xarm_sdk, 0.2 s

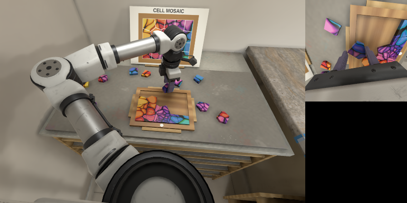R 689 -25 87, 1 0 -100, -95 -32 -1, 52. Base. Head 5 53. Camera 244 7 547, 60 5 -80, 9 -100 0
arm.set_servo_cartesian([689.3, -24.8, 86.7, -179.7, 0.0, -71.6])
arm.set_gripper_position(403)
base.move(0.0, 0.0, 0.0)
head.move(5.2, 53.1)

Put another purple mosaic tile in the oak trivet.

arm.set_servo_cartesian([653.3, -35.1, 87.0, -179.8, -0.2, -50.8])
arm.set_gripper_position(365)
base.move(-0.1, -0.1, 0.0)
head.move(5.1, 53.0)
